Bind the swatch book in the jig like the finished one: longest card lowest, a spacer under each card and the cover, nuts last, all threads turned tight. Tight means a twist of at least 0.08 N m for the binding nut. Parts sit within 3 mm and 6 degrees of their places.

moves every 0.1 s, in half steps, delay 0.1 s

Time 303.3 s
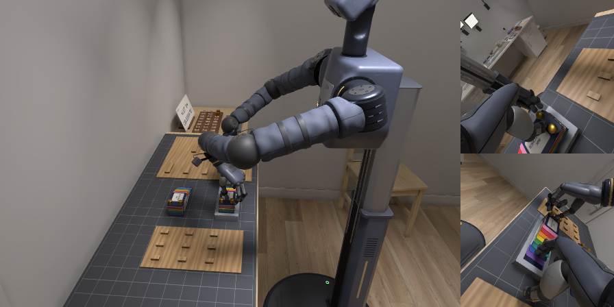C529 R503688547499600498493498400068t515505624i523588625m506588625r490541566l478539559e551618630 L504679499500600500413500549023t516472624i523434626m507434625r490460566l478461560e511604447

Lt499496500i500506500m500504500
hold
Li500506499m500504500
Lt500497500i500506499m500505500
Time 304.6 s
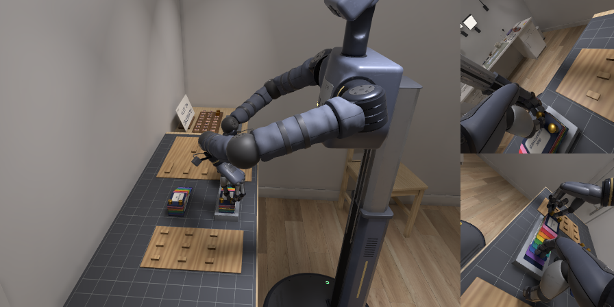C529 R503688547499600498493498400068t515505624i523588625m506588625r490541566l478539559e551618630 L504679499500600500416500554007t515465624i524443625m506443624r490460562l479461557e511604448

L497500501500586500500r500500497l500500498
L496500501500598500500
L494500500500602500500t497478490i497515494m500509495r500499497l500499498
Rm501502501 L494500500499602502500t494477489i496516493l500499498
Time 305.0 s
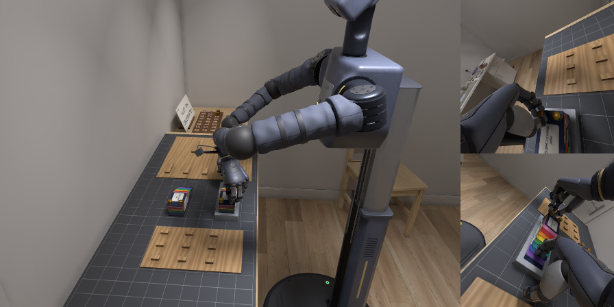C529 R503688548499600498492498400068t515505624i523588625m506589625r490541566l478539559e551618630 L504679499500600501462500593005t522463623i524442625m506445624r490460559l479461554e509600454

L494500500499600502500t492477489i496518493
Rm501502501 L493500502499592502500t491478490m500505497r500499499l500499499
Ri501500500 L493498502499580502500t488479491i497520492l500499499
L493500502500556500500t486480491m501500500r500499499
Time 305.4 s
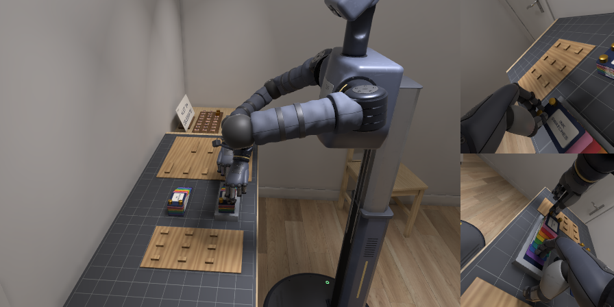C529 R503688547499600498492498400068t515505624i523588625m506588625r490541566l478539559e551618630 L504679499500600500535500594000t525460622i524440626m505450621r490459557l478459552e507593455

L493500502500524500500t485483492m501498502r499499499l500499499
L492500504502506501500t482486493i497517493m501495504r499499499
Lt483487494i497515494m501494504r500498499
Ri500500501 L492500504t483489494m501493504
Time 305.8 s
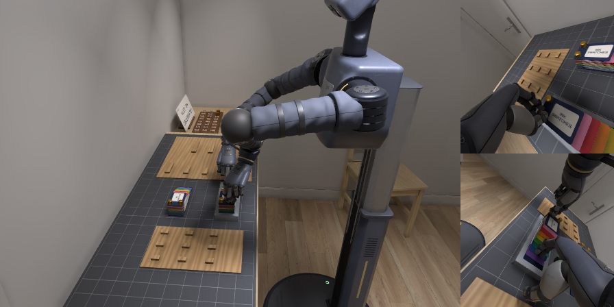C529 R503688547499600498492498400068t515505624i524588625m507588625r490541566l478539559e551618630 L504679499501600499557500582000t526458622i524441626m505452620r490458556l478458551e507590454

Lt494495498i498507497m500496502r500499500
Lt501499500i500501500m500500499r500501500
Rm500502501 Lt502500500i500499500m500499500
Lt501501500i500498500m500497500
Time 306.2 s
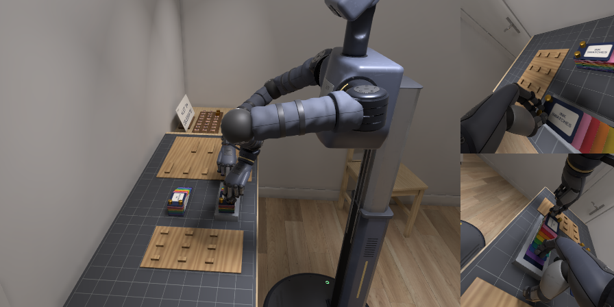C529 R503688547499600498492498400068t515505624i524588626m507588625r490541566l478539559e551618630 L505679499501600499557500582000t525460622i524439626m505452621r490457556l478458551e507590454

Lt500503499i500497499m500496500
Lt497508500i500495499m500488502r500501502l500501502
Lt492510501m501484504r500501503l501502503
L491498501t491507502i499498500m501481506r500502507l501502506
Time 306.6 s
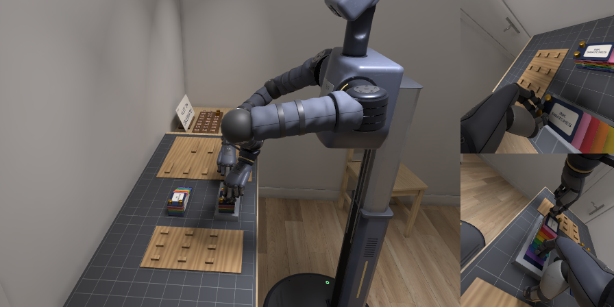C529 R503688547499600498492498400068t515505624i524588626m506588626r490541566l478539559e551618630 L505679499501600500558500582007t526464622i524436625m505449619r490458556l478458551e507590454

Ri500500499 Lt493504502m502482506l500501503
Rm500501501 Lt496502501m501494502l500500502
Li500501500m500502500r500500502l500500502
Rm499501501 Lm500505499r500500502
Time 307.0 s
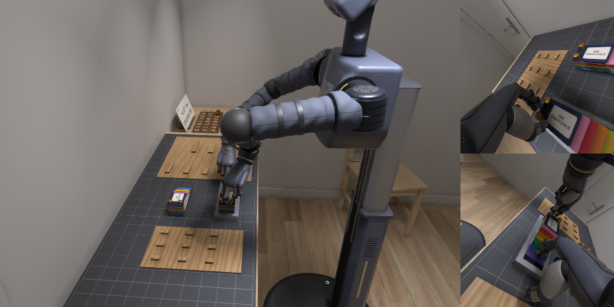C529 R503688547499600498492498400068t515505624i524588625m507588625r490541566l478539559e551618630 L503679499500600500557500582026t517472624i523434625m506429626r490460563l478460556e507589454

Lt499500500r500500502
Lm500502500r500500502l500500502
hold
L498502499500486500500l501500501
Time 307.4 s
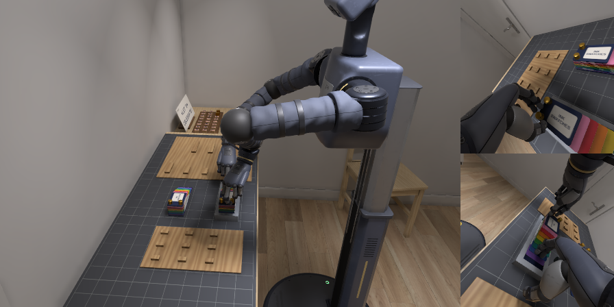C529 R503688547499600498493498400068t515505624i524588625m506588625r490541566l478539559e551618630 L504679499500600500557500582023t515472624i524434625m506434625r490460565l478460559e507589454

L498502499500462500500l501501501
L498502499500440500500
L498500499500424500500
L498500499500414500500
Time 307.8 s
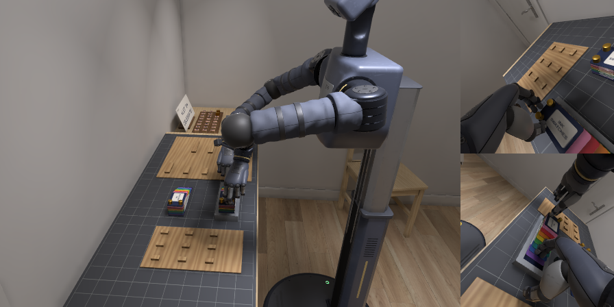C529 R503688547499600498493498400068t515505624i524588625m506588625r490541566l478539559e551618630 L503679499500600500527500596023t515472624i524434625m506434625r490460566l479461560e507593455

L499502497500412500500
L499502497501412498500
L499500497501412498500
L499500497500412500500
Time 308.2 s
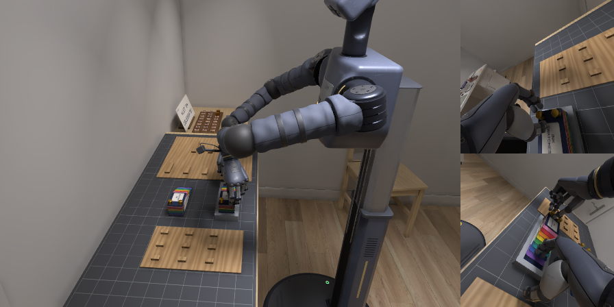C529 R503688547499600498493498400068t515505624i524588625m506588625r490541566l478539559e551618630 L504679499500600500460500592023t515472624i524434625m506434625r490460566l479461560e509600454

L499502497500412500500
Rm500501502 L500502500500420500500
L500500500500432500500
L498500499502454501500
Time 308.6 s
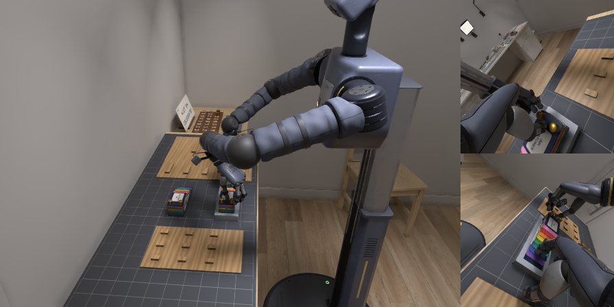C529 R503688547499600498493498400068t515505624i524588625m506588625r490541566l478539559e551618630 L504679499500600500414500550023t515472624i524434625m506434625r490460566l479461560e511605448

L498502499500480500500
Rm500502501 L498502499500496500500
hold
hold
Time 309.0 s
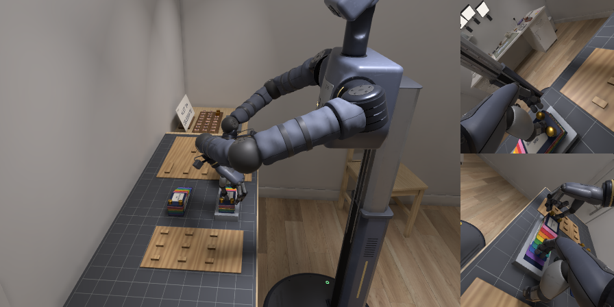C529 R503688547499600498493498400068t515505624i524588625m506588625r490541566l478539559e551618630 L504679499500600500407500537023t515472624i524434625m506434625r490460566l479461560e512606445

Rm500502501 Lt500496500i500505500m500505500
hold
Lt500496500i500505500m500505500
Lt500496500i500506500m500505500
